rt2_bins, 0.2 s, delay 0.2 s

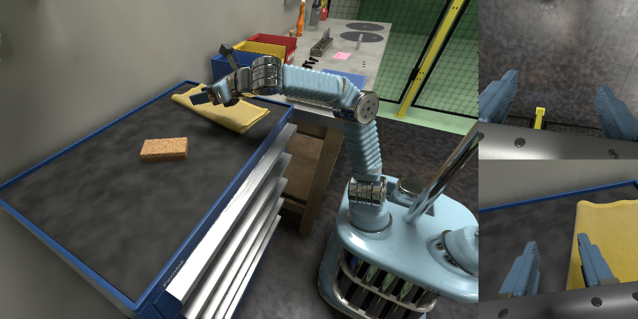R 292 -743 1040, 2 -91 -41, -100 -2 -1, 47. L 424 202 948, 0 0 -100, 0 100 0, 94. Camera 781 -333 1346, -65 -38 -66, -49 87 -2

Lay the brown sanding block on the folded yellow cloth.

0 157 138 130 140 129 150 0 128 128 128 128 128 128 0
